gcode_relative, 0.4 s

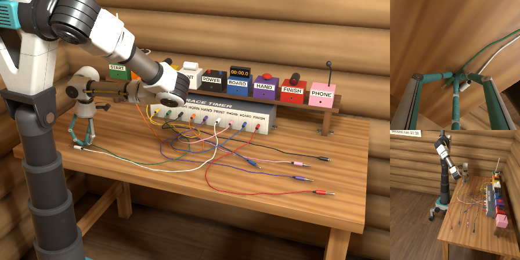R 305 96 9, 4 22 -98, -97 -21 -9, 5, tips 0 -15 198, 3 4 195, -4 6 197. Base. Camera -824 -962 856, 79 40 -47, 45 -90 -1

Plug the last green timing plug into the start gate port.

G91 G1 X2.2 Y0.5 Z3.6 A0.0 B0.0 C0.0 S32.1
M100 (thumb) 0.0 -3.3 2.2
M100 (index) 3.4 2.2 3.4
M100 (middle) -6.2 -0.7 4.4
